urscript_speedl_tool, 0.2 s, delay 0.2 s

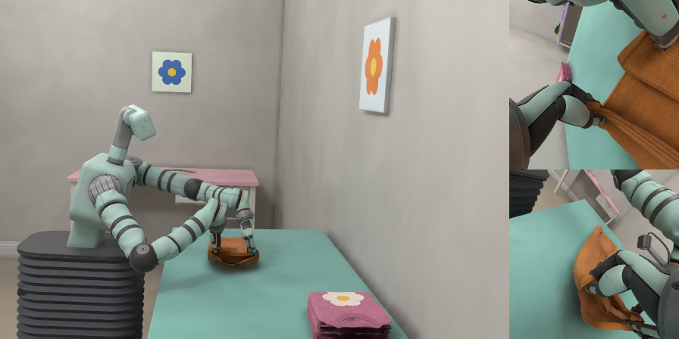R -117 586 2002, 4 100 9, 6 -9 99, 0, tips 11 32 105, 18 44 105, 3 45 106. L 19 587 2004, 34 94 7, -12 -3 99, 1, tips 13 -29 106, 20 -43 106, 7 -43 107. Base. Camera 656, 1 14 99, 100 -4 0

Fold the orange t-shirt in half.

speedl(in_tool([-0.001, 0.009, -0.017, 0.00, 0.00, 0.00]), a=5) # right
rq_move(255) # right
set_thumb([0.000, 0.000, 0.000]) # right
set_index([0.000, 0.000, 0.000]) # right
set_middle([0.000, 0.000, 0.000]) # right
speedl(in_tool([-0.008, 0.009, -0.015, 0.00, 0.00, 0.00]), a=5) # left
rq_move(255) # left
set_thumb([0.000, 0.000, 0.000]) # left
set_index([0.000, 0.000, 0.000]) # left
set_middle([0.000, 0.000, 0.000]) # left
set_base([0.000, 0.000, 0.00])
